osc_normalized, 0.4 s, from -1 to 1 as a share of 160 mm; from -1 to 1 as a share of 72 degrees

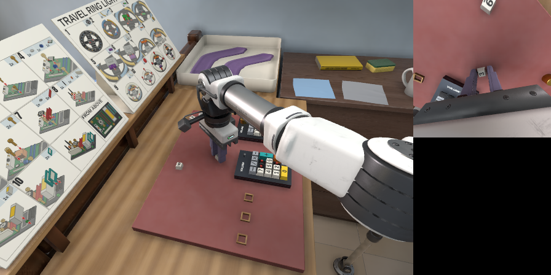R 732 19 903, 0 1 -100, 75 -66 -1, 24. Camera 606 467 1387, 25 -70 -67, -96 -29 -6

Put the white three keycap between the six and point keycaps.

[0.000, 0.000, 0.000, 0.000, 0.000, 0.003, 1.00]
